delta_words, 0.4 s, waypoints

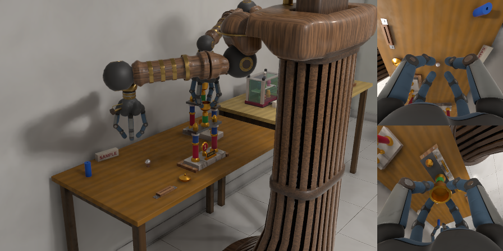R 75 682 2090, 0 100 0, -47 0 -88, 51, tips 0 -35 179, 36 0 178, -1 35 179, -35 -1 179. L -271 795 1963, 0 100 0, -99 0 -15, 40, tips 0 30 179, 29 0 178, 0 -30 178, -30 0 179. Base. Camera 1713, 0 36 93, 100 1 0

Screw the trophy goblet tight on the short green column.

R down 2 near 1 cw 27 close 15t500510496i485502494m499485494r516501493 L right 0 open 1t500500500i500500500m500500500r500500500 B500500500
